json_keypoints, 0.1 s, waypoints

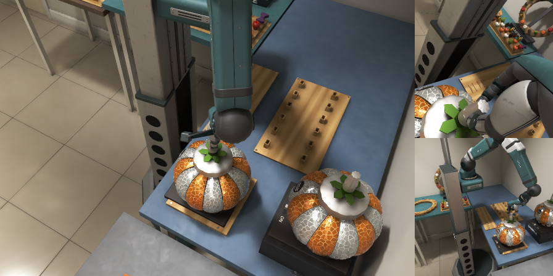R 226 -354 257, -9 -3 -100, -36 93 0, 7, tips 16 32 124, 16 62 125, 7 45 63. Base. Camera 419 -863 978, -23 56 -79, 92 38 0
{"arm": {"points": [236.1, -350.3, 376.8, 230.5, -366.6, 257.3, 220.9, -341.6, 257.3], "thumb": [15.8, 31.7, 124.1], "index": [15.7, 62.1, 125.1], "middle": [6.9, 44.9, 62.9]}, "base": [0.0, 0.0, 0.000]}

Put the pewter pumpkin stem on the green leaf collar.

{"arm": {"points": [235.6, -349.8, 377.0, 231.6, -369.7, 257.4, 219.1, -337.1, 257.5], "thumb": [15.8, 23.6, 124.3], "index": [15.7, 70.2, 125.1], "middle": [6.9, 44.4, 64.4]}}
